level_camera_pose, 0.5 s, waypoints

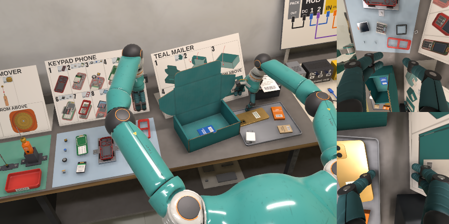R 275 1064 1157, -26 96 7, -29 -15 95, 80, tips 0 -48 146, 12 49 147, -12 50 147. L -172 909 1005, 0 100 -1, -18 1 98, 42, tips 0 30 145, 12 -29 146, -12 -29 146. Base. Camera 1096, -4 69 72, 100 6 0
R569766539474596507471485595080t500500500i500500500m500500500 L457727501500600499482501598042t500500500i500500500m500500500 B500500500

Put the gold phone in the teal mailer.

R572763530483598505470490595083t500497500i500499500m500499500 L457727501500600499482501598043
